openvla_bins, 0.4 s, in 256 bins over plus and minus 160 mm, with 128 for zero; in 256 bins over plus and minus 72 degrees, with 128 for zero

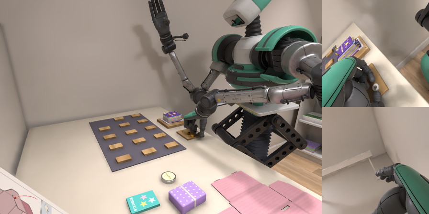R 1 -447 845, -15 -9 -98, -26 -96 13, 96, tips 15 -12 123, 21 106 124, 4 106 125, -13 107 122, -28 104 102. L 154 120 809, 0 94 33, 33 32 -89, 11, tips 17 -29 106, 18 -65 108, 6 -43 74, -10 -40 66, -21 -39 59. Base. Camera 362, -1 -95 -31

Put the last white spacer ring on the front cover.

128 128 128 128 128 128 255 128 128 128 128 128 128 128 128 128 128 128 128 128 128 128 128 128 128 128 128 128 9 128 124 128 128 133 128 128 128 128 128 128 128 128 128 128 128 128 128
